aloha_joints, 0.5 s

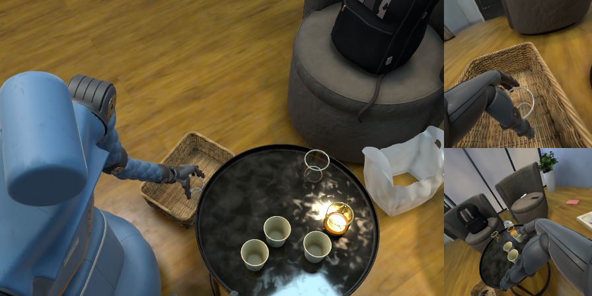R joints 58 56 -26 135 -99 54 -110, 538 -104 738, -23 84 -49, 97 21 -11, 96, tips 17 -13 122, 29 106 124, 6 107 125, -18 107 121. L joints 15 3 41 38 8 4 42, 303 480 85, 29 -13 -95, -18 -98 8, 93, tips 17 8 123, 29 -101 125, 6 -103 125, -17 -101 121. Torso joints 21. Camera 662 -313 1623, -16 53 -83, 98 21 -5
[0.259, 0.054, 0.712, 0.667, 0.143, 0.069, 0.726, 0.97, 0.017, 0.008, 0.123, 0.029, -0.101, 0.125, 0.006, -0.103, 0.125, -0.017, -0.101, 0.121, 1.016, 0.971, -0.460, 2.348, -1.734, 0.942, -1.916, 1.00, 0.017, -0.013, 0.122, 0.029, 0.106, 0.124, 0.006, 0.107, 0.125, -0.018, 0.107, 0.121, 0.021]

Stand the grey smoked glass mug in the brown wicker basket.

[-0.081, 0.032, 0.553, 1.345, 0.286, -0.301, 0.797, 1.00, 0.017, 0.013, 0.122, 0.029, -0.106, 0.123, 0.006, -0.106, 0.125, -0.018, -0.106, 0.121, 1.015, 0.971, -0.460, 2.348, -1.734, 0.942, -1.916, 1.00, 0.017, -0.013, 0.122, 0.029, 0.106, 0.124, 0.006, 0.107, 0.125, -0.018, 0.107, 0.121, 0.022]
